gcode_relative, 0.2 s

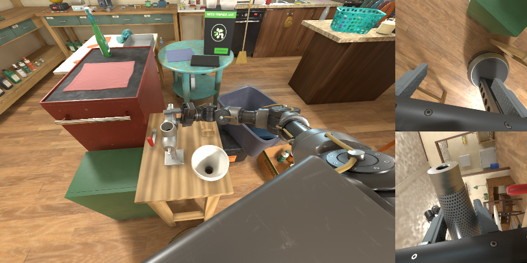R 590 -135 164, 17 97 17, 6 17 -98, 43. L 385 463 353, 0 0 -100, 0 -100 0, 110. Base. Head -28 50. Camera 119 -37 606, 57 -31 -76, -48 -88 0

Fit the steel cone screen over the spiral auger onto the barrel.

T1 G91 G1 X-5.5 Y2.9 Z-0.4 A0.0 B0.0 C0.0 S32.7
